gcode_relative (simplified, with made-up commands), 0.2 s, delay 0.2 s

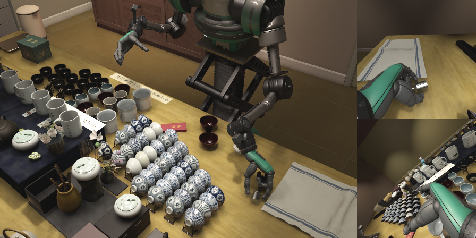R 437 -155 248, 31 92 -24, 93 -34 -11, 96, tips 15 -12 123, 21 106 124, 4 106 125, -13 107 122, -28 104 102. L 529 540 21, 53 21 -82, 36 -93 0, 23, tips 15 -20 125, 15 -74 125, 6 -43 75, -10 -40 66, -21 -39 60. Camera 1222 896 920, -55 -56 -62, -70 72 -3

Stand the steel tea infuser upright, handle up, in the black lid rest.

T2 G91 G1 X0.0 Y0.0 Z0.0 A0.0 B0.0 C0.0 S12.7
T2 M100 (thumb) 0.1 -3.3 0.0
T2 M100 (index) 0.1 1.4 0.0
